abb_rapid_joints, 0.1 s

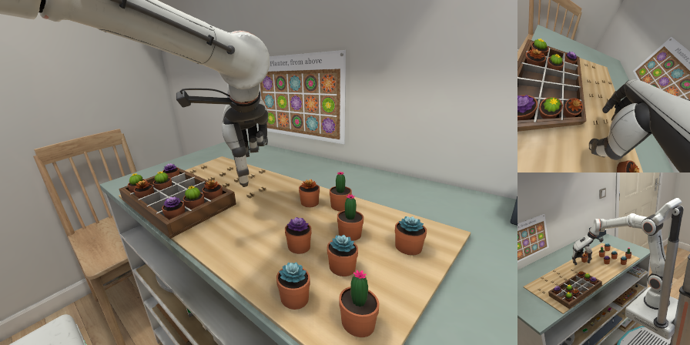R joints -1 8 104 23 60 -90, 605 132 107, 0 0 -100, 57 82 0, 47, tips 22 19 177, 21 113 178, 9 62 104, -14 57 92, -31 57 81. Torso joints 349. Base. Camera 201 -396 375, 61 70 -39, 72 -68 -10
MoveAbsJ [-1.1,8.1,103.7,22.8,59.6,-90.4], vmax, fine, tool0;
g_MoveTo 46.5;
Set_thumb [21.5,19.4,176.9];
Set_index [21.2,112.9,178.1];
Set_middle [9.1,61.7,103.8];
Set_ring [-14.2,56.8,91.7];
Set_little [-31.2,56.9,81.3];
Set_torso [349.4];
Set_base [0.0,0.0,0.0];

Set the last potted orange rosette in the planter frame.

MoveAbsJ [3.1,12.3,97.6,21.0,62.0,-90.1], vmax, fine, tool0;
g_MoveTo 46.9;
Set_thumb [21.5,19.3,176.9];
Set_index [21.2,113.0,178.0];
Set_middle [9.1,61.6,104.8];
Set_ring [-14.3,56.9,94.0];
Set_little [-30.2,57.2,82.7];
Set_base [0.0,-0.1,0.0];
